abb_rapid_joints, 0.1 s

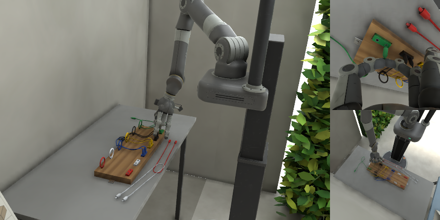R joints 47 60 10 125 -40 -17 -116, 429 -167 68, 28 17 -94, -53 85 0, 0, tips 0 -11 158, 30 107 171, 0 7 161, -30 94 176. Torso joints 977. Base. Camera -93 1482 851, 26 -89 -37, -95 -30 6
MoveAbsJ [46.7,60.3,9.7,125.0,-39.9,-16.7,-116.1], vmax, fine, tool0;
g_MoveTo 0.0;
Set_thumb [0.0,-10.5,157.6];
Set_index [30.3,107.4,170.8];
Set_middle [0.0,6.6,160.9];
Set_ring [-30.3,94.2,175.9];
Set_torso [976.7];
Set_base [0.0,0.0,0.0];

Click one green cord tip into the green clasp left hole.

MoveAbsJ [57.1,64.0,13.1,125.3,-47.0,-23.1,-116.0], vmax, fine, tool0;
Set_thumb [0.0,13.2,139.1];
Set_index [30.3,108.1,169.9];
Set_middle [0.0,-30.8,126.2];
Set_ring [-30.3,94.3,175.8];
